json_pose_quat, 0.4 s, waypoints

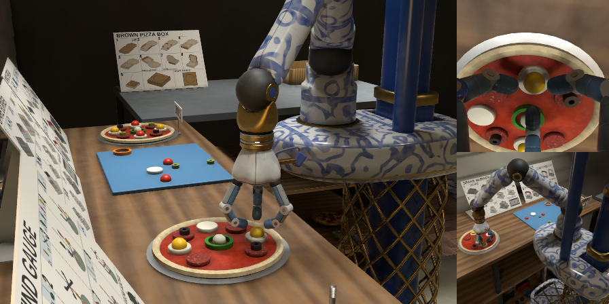R 392 364 40, 0 0 -100, 40 92 0, 35, tips 0 -26 133, 22 13 132, -22 13 133. Base. Camera 743 1281 459, -30 -91 -27, -95 31 -1
{"arm": {"position": [0.392, 0.364, 0.040], "rotation": [0.001, 0.203, 0.979, -0.002], "gripper": 0.035, "thumb": [0.000, -0.026, 0.133], "index": [0.022, 0.013, 0.132], "middle": [-0.022, 0.013, 0.133]}, "base": [0.000, 0.000, 0.000]}

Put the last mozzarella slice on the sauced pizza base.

{"arm": {"position": [0.410, 0.281, 0.076], "rotation": [0.000, 0.203, 0.979, -0.002], "gripper": 0.050, "thumb": [0.000, -0.033, 0.134], "index": [0.029, 0.016, 0.133], "middle": [-0.029, 0.017, 0.134]}}
